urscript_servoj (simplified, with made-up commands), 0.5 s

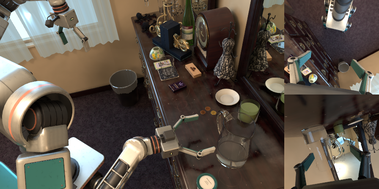R joints -41 25 35 136 144 48 -125, 387 -670 979, 76 -65 -10, 65 75 10, 132. L joints 118 9 -85 94 -104 120 -133, 418 -16 1168, 0 0 -100, 0 100 0, 144. Torso joints 295. Camera -95 -849 1705, 52 49 -70, 57 -81 -15
right: servoj([-0.7077, 0.4343, 0.6119, 2.3664, 2.5109, 0.8376, -2.1745])
right: rq_move(21)
left: servoj([2.0521, 0.1567, -1.4783, 1.6392, -1.8079, 2.0869, -2.3148])
left: rq_move(0)
set_torso([0.295])

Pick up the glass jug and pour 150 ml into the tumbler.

right: servoj([-0.7702, 0.3363, 0.7325, 2.2956, 2.4501, 0.5834, -2.0756])
left: servoj([2.0520, 0.1562, -1.4786, 1.6399, -1.8088, 2.0863, -2.3139])
